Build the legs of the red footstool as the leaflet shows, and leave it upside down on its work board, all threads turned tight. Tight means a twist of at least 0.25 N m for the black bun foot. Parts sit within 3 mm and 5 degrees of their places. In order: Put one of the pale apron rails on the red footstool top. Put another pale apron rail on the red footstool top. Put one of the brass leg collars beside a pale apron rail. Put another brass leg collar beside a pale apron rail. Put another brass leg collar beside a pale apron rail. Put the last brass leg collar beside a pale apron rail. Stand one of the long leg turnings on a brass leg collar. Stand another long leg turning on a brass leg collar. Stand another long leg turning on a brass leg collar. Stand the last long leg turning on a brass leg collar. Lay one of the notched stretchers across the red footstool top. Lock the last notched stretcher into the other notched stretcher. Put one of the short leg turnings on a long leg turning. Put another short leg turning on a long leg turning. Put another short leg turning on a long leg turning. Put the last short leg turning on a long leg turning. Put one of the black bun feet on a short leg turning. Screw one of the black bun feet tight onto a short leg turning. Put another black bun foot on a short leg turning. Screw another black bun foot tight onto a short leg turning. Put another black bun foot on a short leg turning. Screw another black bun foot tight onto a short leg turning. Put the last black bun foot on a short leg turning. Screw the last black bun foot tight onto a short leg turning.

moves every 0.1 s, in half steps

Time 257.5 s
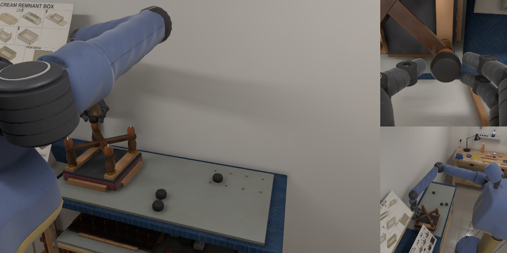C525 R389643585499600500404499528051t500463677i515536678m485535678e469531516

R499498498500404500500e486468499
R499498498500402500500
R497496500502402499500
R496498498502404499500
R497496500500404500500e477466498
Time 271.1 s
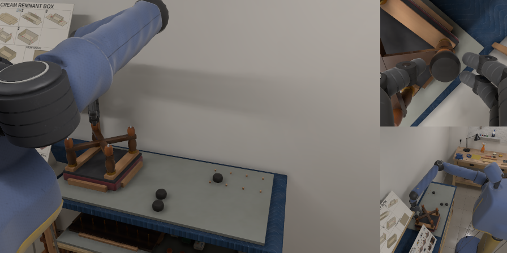C525 R389642585499600500472499596051t500462677i515536678m485536678e466523515

R505432490500492500500e493430485
R514418480502482499500e503416476
R528426462500464500500e529430469
R543450446500448500500
R552478441500440500500
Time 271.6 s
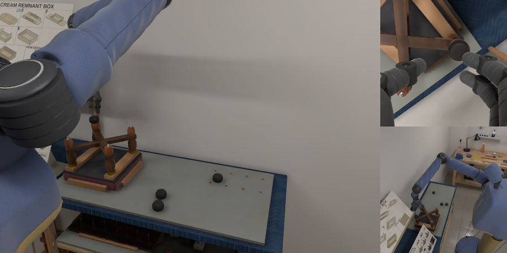C525 R395624578499600502448498585051t500462677i515536678m485536678e473503507

R554500437499438498500
R551516437497436500500e559498473
R548520437497436500500
R551524434499436498500
R551522437499438498500
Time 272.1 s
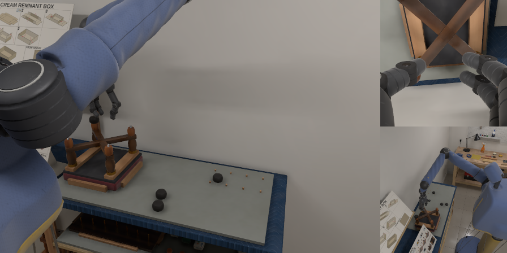C525 R411628561499600501408499539051t500462677i515536678m485536678e490499497

R550522435499438498500e549490468
R551522434500436500500e546488465
R551522437500436500500
R551524437499438498500
R551522437499438498500
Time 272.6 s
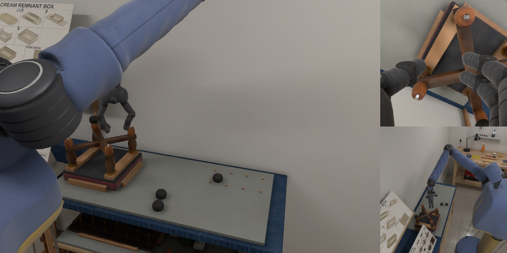C525 R426636543499600501402500479051t500462677i515536678m485536678e504496487

R551522437500438500500e545494461
R551522437500438500500
R550522435499436498500e554512461
R550522435499436498500e572542458
R550522438500438500500e578554453
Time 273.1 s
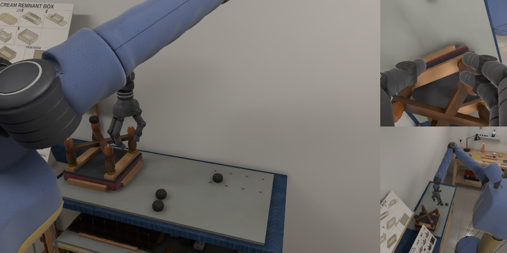C525 R441642526499600501432501427051t500462677i515536678m485536678e519499476

R551524437500436500500e570546450
R550524435499436498500e570552447
R550522435499436498500e565548444
R550522435499436498500e564548439
R548524437500438500500e566554432
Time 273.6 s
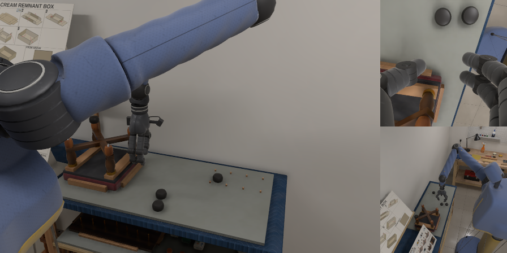C525 R456649508499600501487501401051t500462677i515536678m485536678e538511460

R550528438500438500500e569568427
R550540438499438498500e563576429
R547556441499442498500
R533572456500456500500
R517576474502474499500
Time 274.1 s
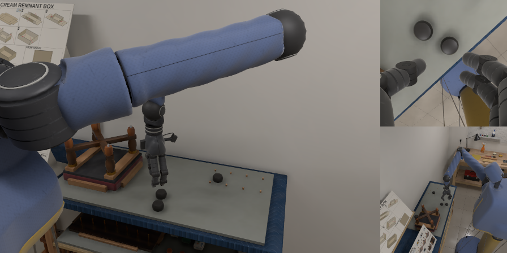C525 R470664493498600500540501408051t500462677i515536678m485536678e552529444

R505562488500488497500e513560494
R499540496e513556491
R499518498500500500500e509534489
Re506512489
hold
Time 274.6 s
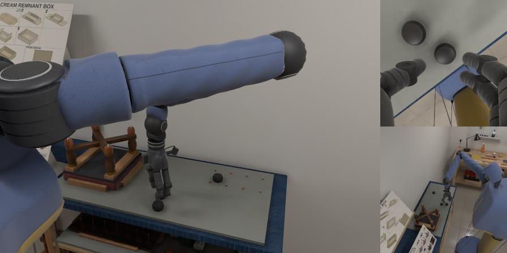C525 R471674491499600500545500411051t500462677i515536678m485536678e554539444

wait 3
R497498500
hold
R497496500
hold
hold
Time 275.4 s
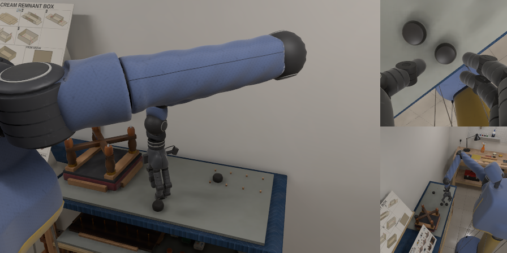C525 R471674492499600500545501411051t500462677i515536678m485536678e554539444

hold
R499512498
R497526497
R497540497
R499550498
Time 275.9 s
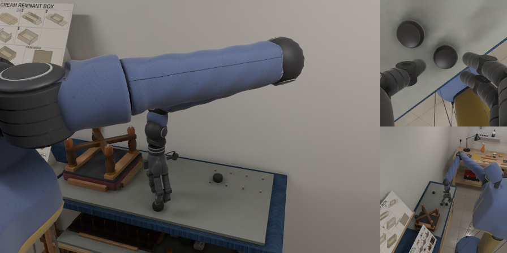C525 R471681492499600500545500411051t500462677i515536678m485536678e554543445

R499548498
R496540498t500504500i500495500m500496500
R496526498t500512500i500488500m500488500e500518503
R497514497t500504499i500497499m500497499e503510500
R496506498t500507498i500495499m500495499e503504497
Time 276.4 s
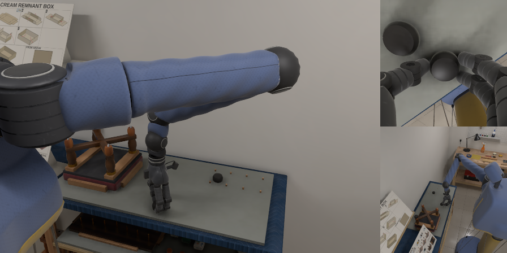C525 R471690491499600500545500411040t500468676i515530678m485531678e553550447

Rt500511496i500493497m500492497
Rt500512497i500491498m500491498
R499498498t500512497i500490498m500489498
Rm500490498
hold
R499494498
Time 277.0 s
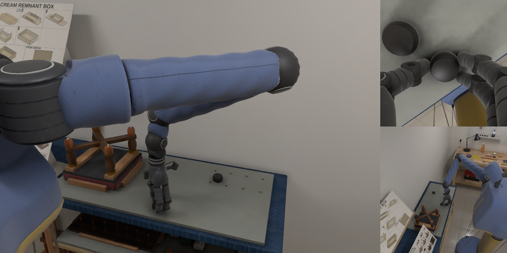C525 R471690491499600500545500411037t500470676i515529678m485529677e553550447

R499480498
R497458500
R493428501502498499500
R490404504502496499500e504440486
R481392506500492500500
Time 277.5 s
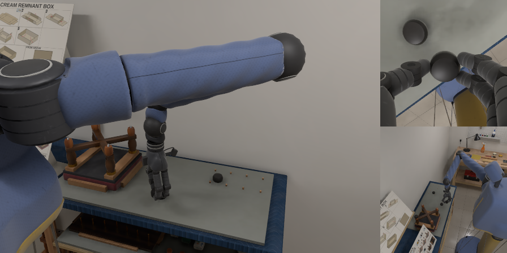C525 R470673492499600501547502412037t500470676i515529678m485530677e554541445

R472386511497486500500
R460390518499478498500e480432520
R446396526499470498500e468428536
R428410533499462498500e453434556
R414424538499456498500
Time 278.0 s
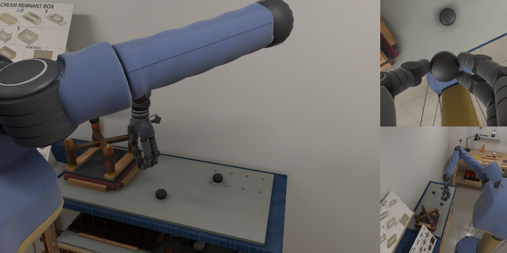C525 R455645499500600501569501428037t500470676i515529678m485530677e546521453

R402442543500450500500
R396458545498446501500e427466584
R393472548498444501500e416472589
R392484549500442500500e414482588
R390492548500442500500e413492583
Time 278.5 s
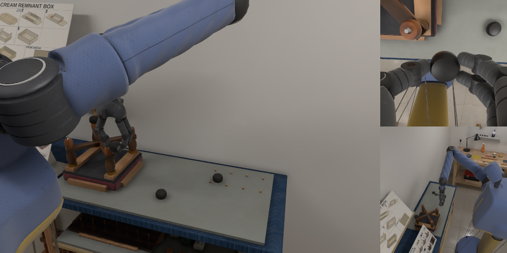C525 R427637512500600500596500473037t500470676i515529678m485530677e523511479

R390496548501442502500e412496576
R390498548501442502500e408496572
R392498546503444500500e406496566
R390498548503444500500e404498560
R393498548501442502500e403498553
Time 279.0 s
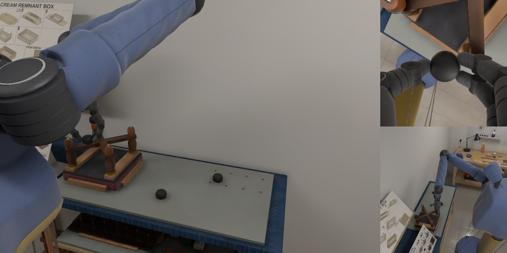C525 R397637526500600500596499529037t500470676i515529678m485530677e494508499

R399496545501446502500
R409496539503454500500
R431498528501464502500
R456498517501476502500
R481498509
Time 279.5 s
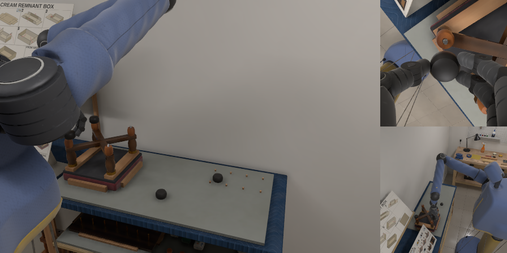C525 R378637534500600501580499560037t500470676i515529678m485530677e474507509

hold
R499498498
hold
R496498498
hold
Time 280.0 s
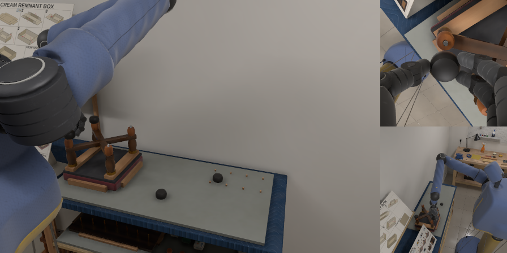C525 R378637535500600501580499560037t500470676i515529678m485530677e473507509

hold
R497498497
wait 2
R496498498
R493500501
R491500505499498498500
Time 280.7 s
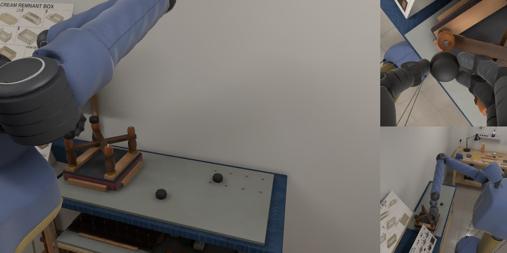C525 R377637535500600501580499559037t500470676i515529678m485530677e473508509

R492500507
R492498507500500500500
R492498507
R492500507
R491500505
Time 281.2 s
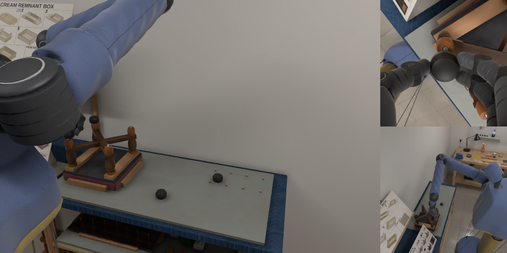C525 R376638537500600501580500560037t500470676i515529678m485530677e471508510

R490500506
R491500508
R491500508
R491500505497500500500
R491500505
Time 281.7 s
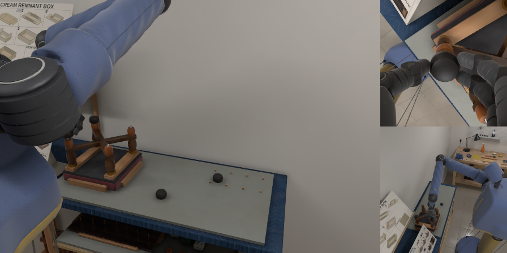C525 R374638539500600500580500560037t500470676i515529678m485530677e469509511

R491502505
R493504504
R496506501
R497506500
R497508500
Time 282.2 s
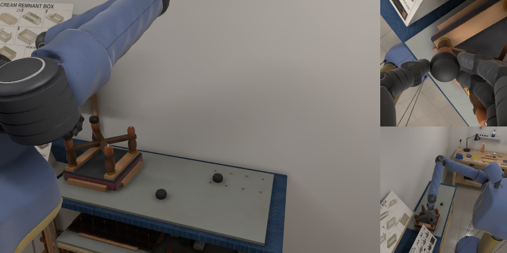C525 R373640540500600499580500560037t500470676i515529678m485530677e468510511

R497510497
R497508497
R496498498
hold
R497498497
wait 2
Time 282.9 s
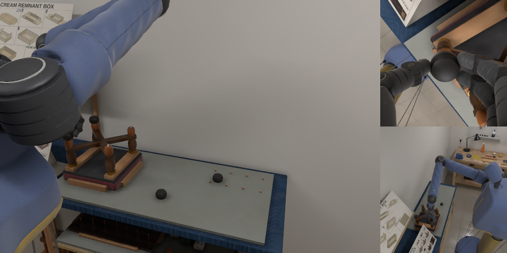C525 R373641541500600499580500560036t500470676i515529678m485530677e467511512

hold
R496498498500542500500
R496498498502582499500t500513496i500489497m500489497
R496498498502596499500m500488497
R496498498500598500500t500514496
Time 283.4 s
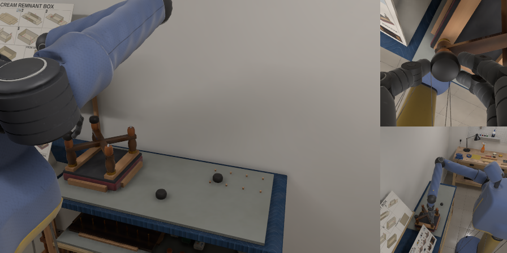C525 R373641541500600500600500506036t500470676i515529678m485530678e469516513

R497498497500598500500
R495498497502598499500e507530505
R495498497500598497500
R495498497499600498500
R496498495500598500500
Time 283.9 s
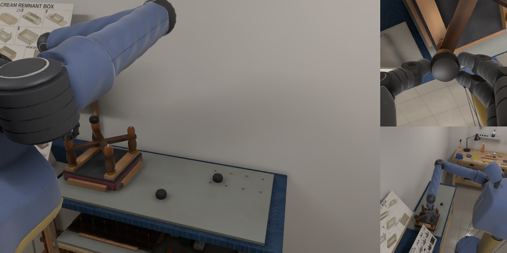C525 R374641541500600499564500423036t500471676i515529678m485530678e472525514

R496498495502598499500e503528503
R493498495500596497500
R493498495500590497500e497508503
R493498495500588500500e496484498
R493498495500592500500e502494499
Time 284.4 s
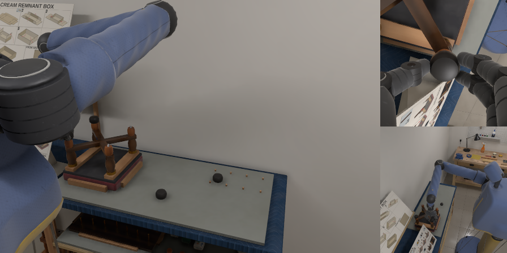C525 R374641541500600500481500402036t500470676i515528678m485529678e473527514

R495498497500594500500
R495498497500592500500e501514502
R495498497499590498500e494486500
R493498498499588498500
R493498498500590500500e501518502
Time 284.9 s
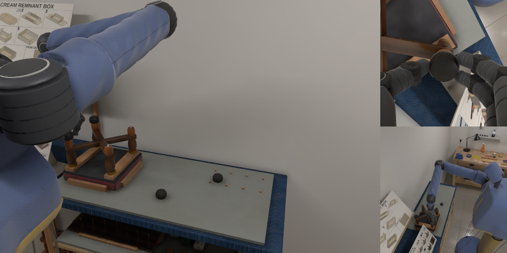C525 R374641541501600499418500443036t500469676i515527678m485528677e473527514

R495498497500592500500e506516500
R495498497500590500500e499490498
R495498497500588500500e499490498
R495498497502588499500
R495498497500592500500i500491497m500491497
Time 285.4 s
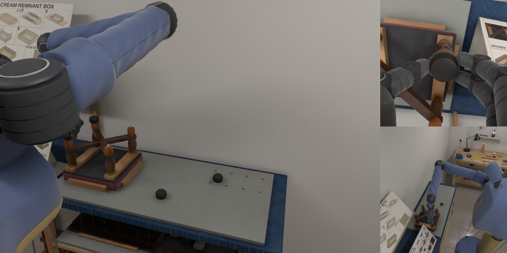C525 R374641541500600500406501533036t500469676i515527678m485528677e473528514

R495498497500590500500e500502500
R495498497500588500500e493478498
R493498498500572500500t500508498i500495499m500494499
R495496497500538500500t500501500i500499500m500499500e499492498
R496498498t500498500i500501500m500501500e496482498
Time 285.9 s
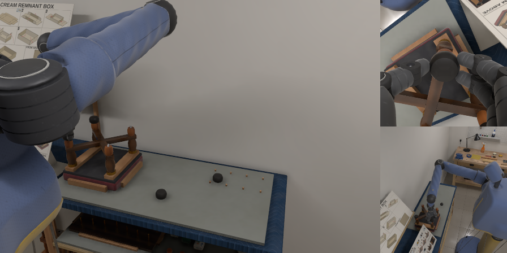C525 R374641540500600499441501580038t500468677i515529678m485530678e473526514

R497504497t500497500i500502500m500502500e493480498
R499506498500478500500t500497500i500504500m500503500e497480497
R500502500500440500500t500496500i500507500m500505500
R500498500498414501500e496472495
R500498500498404501500
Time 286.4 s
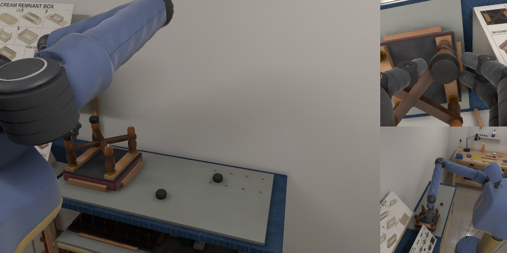C525 R374642540500600499410501543049t500463677i515535678m485535678e470518513

R498496501500402500500
R497498500500404500500e489472496
R496498498500406503500
R499498498498408501500e488470495
R499498498500412500500e493486498
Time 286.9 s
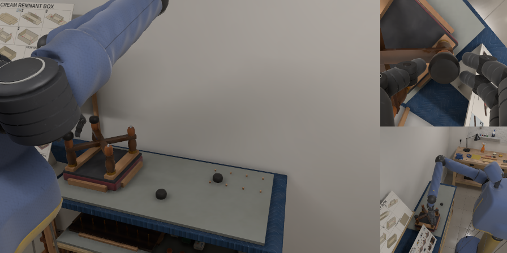C525 R374642541500600499411500455051t500463677i515536678m485536678e467510512

R497498500500412500500
R497498500498408501500
R497496500498404501500
R496498498501404502500e482468494
R495498497501404502500
